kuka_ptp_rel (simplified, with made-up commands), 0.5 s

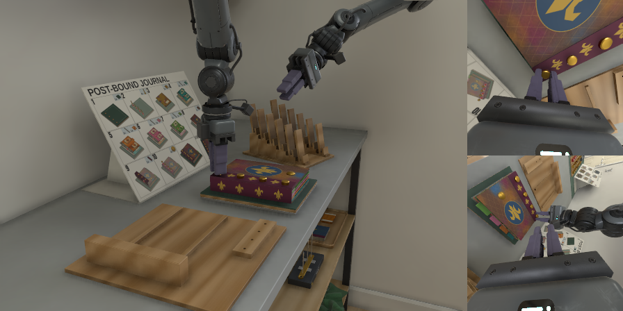R joints 5 75 -44 131 -22 0 133, 338 -145 1061, 30 79 -54, 16 52 84, 13. L joints 85 -1 -132 78 -47 3 -138, 449 16 896, 0 0 -100, -76 65 0, 17. Torso joints 662. Base. Camera 23 872 1220, 39 -87 -29, -91 -41 -1

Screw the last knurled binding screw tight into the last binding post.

R: PTP_REL {A1 0.05, A2 -0.05, A3 0.01, A4 -0.05, A5 -0.05, A6 0.01, A7 0.00}
L: PTP_REL {A1 1.10, A2 -1.36, A3 -2.24, A4 0.10, A5 1.82, A6 0.97, A7 -8.22}
L: GRIP(31.7)
